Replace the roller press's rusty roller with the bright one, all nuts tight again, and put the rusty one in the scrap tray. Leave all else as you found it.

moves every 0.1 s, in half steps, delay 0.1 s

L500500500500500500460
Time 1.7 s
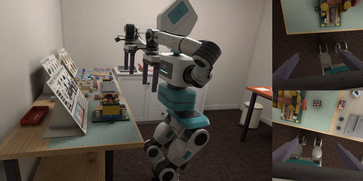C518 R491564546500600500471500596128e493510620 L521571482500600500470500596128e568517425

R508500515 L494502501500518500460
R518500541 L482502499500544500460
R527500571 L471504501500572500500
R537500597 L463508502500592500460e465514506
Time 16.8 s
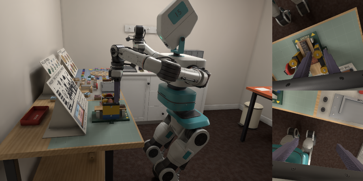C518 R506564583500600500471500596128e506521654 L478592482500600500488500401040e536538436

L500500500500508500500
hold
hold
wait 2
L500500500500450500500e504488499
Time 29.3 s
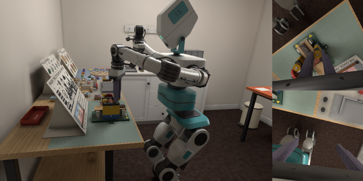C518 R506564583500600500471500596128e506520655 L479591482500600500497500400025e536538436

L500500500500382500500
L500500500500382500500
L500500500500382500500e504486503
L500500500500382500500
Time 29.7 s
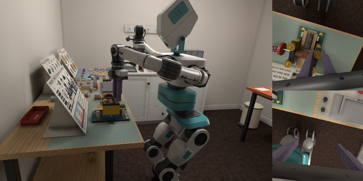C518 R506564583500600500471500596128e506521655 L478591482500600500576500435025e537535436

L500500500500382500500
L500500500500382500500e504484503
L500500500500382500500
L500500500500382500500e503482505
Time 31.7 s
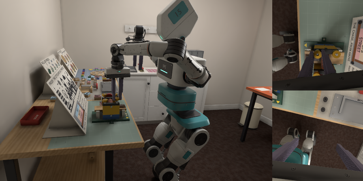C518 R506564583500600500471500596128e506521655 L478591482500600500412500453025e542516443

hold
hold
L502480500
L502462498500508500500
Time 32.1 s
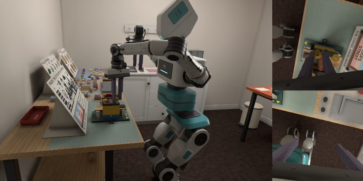C518 R506564583500600500471500596128e506521655 L479590482501600500418500443025e542515443

L504464488500542502500
L508480475500580500500
L514496462500604498500e517520468
L518508452500614500500e523524461
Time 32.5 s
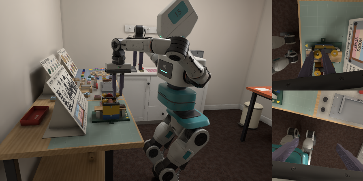C518 R506564583500600500471500596128e506521655 L480584480500600500404500472025e544516441

L520520455500616500500e521534459
L516532462498616500500e516538464
L511544471498618500500e509540471
L508552477498618498500e506538477
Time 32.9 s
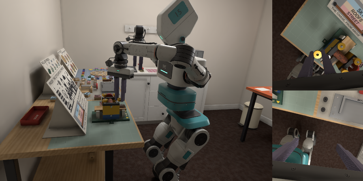C518 R506564583500600500471500596128e506521655 L483588470500600500417500555025e548522432

L507556481500618498500e506538479
L507558481500618500500e507538479
L509556481500616500500e509536479
L509554481500612500500e509536481
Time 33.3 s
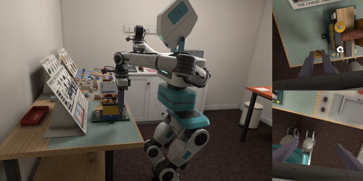C518 R506564583500600500471500596128e506521655 L485602465500600500502500600025e550533426

L505546485500596500500e506528487
L504534488500572500500e506520491
L503518494500540500500
hold
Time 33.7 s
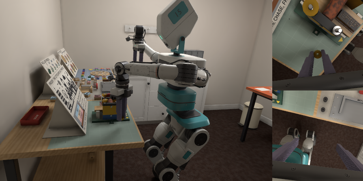C518 R506564583500600500471500596128e506521655 L487611462501600500562500579025e551538424

hold
hold
L500524500
L500546500
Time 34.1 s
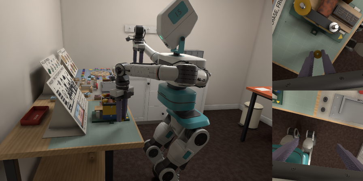C518 R506564583500600500471500596128e506521655 L487612462500600500563500577025e551539424

L500548500
L500536502500502502517
L500520500
L500506500500500500500
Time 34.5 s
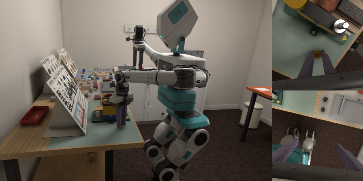C518 R506564583500600500471500596128e506521655 L487620462500600500564500577025e550542424

hold
hold
hold
L500470500500514500500
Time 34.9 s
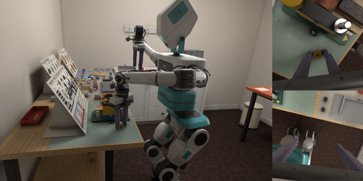C518 R506564583500600500471500596128e506521655 L487621462500600500564500577042e550542424

L500438502500534500500e506472503
L499414506500566500500e503464507
L496404510500596500500e498468510
L496402512500608500500e496470512
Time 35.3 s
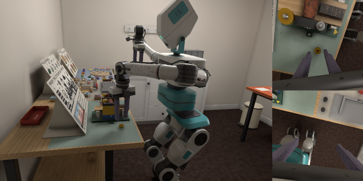C518 R506564583500600500471500596128e506521655 L486604463500600500592500539042e551536425

L495406515500612500500e492472515
L492420525500614500500e480476521
L490438539498614500500e471480528
L482462560498614500500e460490534
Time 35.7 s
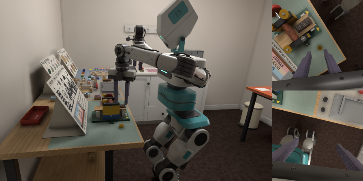C518 R506564583500600500471500596128e506521655 L485588468500600500594500466042e549532427

L477484579500614500500e448494544
L473498589500614500500e443500550
L471500591500612500500e442504555
L471502591500612500500e446506560
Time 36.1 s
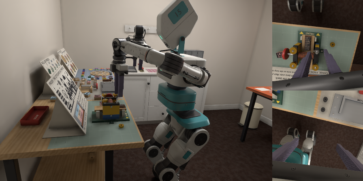C518 R506564583500600500471500596128e506520654 L480584485500600499535499406042e538530437

L473502589502610500500e452504561
L480504574502592500500
L485506552502568502500
L492506525500536502500
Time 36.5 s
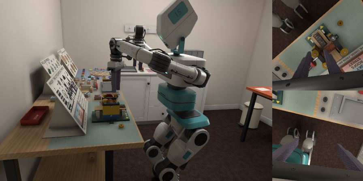C518 R506564583500600500471500596128e506521654 L474585504500600500457500410042e526532451

L497502508500510500500
hold
hold
L500518498
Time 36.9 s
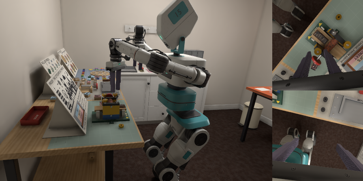C518 R506564583500600500471500596128e506521654 L474585505500600500453500412042e526532452

L498534498
L498536498
L500528500500500500460
L502516500500500500460
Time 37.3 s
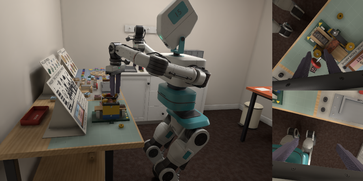C518 R506564583500600500471500596128e506521655 L474591504500600500453500412042e525535451

L500506500500500500460
L500500500
L500498500500500500469
hold
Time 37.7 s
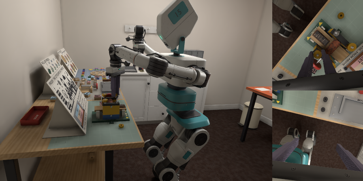C518 R506564583500600500471500596128e506521655 L474593504500600500453500412027e525536451

L500498500500494500500
L500498500500462500500e504490499
L500498500500434500500
L500498498500450500500
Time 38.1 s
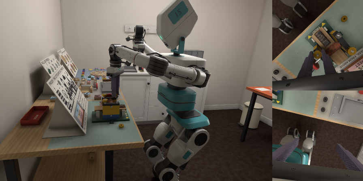C518 R506564583500600500471500596128e506521655 L474593504500600500478500403027e525535451

hold
L500498498500496500500
hold
hold
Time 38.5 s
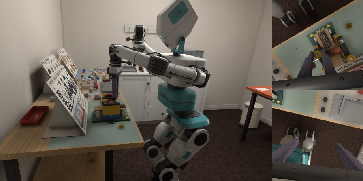C518 R506564583500600500471500596128e506521655 L474593504500600500486500401027e525535451

hold
L500498498500452500500
L500498498500402500500e504486501
L500498498500382500500
L500498498500380500500e506480503
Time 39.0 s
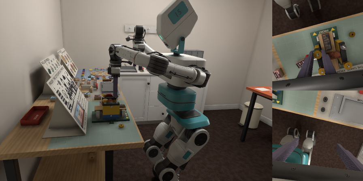C518 R506564583500600500471500596128e506521655 L474593504500600500533500406027e526533451

L500498498500382500500
L500498498500382500500e506480503
L500498498500380500500
L500498498498380500500
